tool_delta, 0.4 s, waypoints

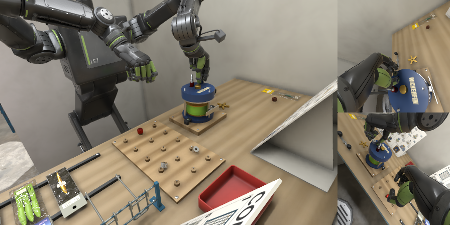R -104 234 622, 0 100 1, 92 0 -40, 13, tips 18 27 106, 18 67 108, 6 43 74, -10 40 66, -22 39 60. L 106 260 701, 1 100 1, -48 1 -88, 20, tips 15 -30 125, 24 -65 126, 7 -65 125, -10 -40 66, -22 -39 59. Base. Camera 408, -3 49 87, 100 7 0

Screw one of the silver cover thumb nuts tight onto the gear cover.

R501500500500500500501t500499500i500501500m500500500r500500500l500500499 L500499500500500502491t500494500i500505500m500505500r500500500l500500500 B500500500
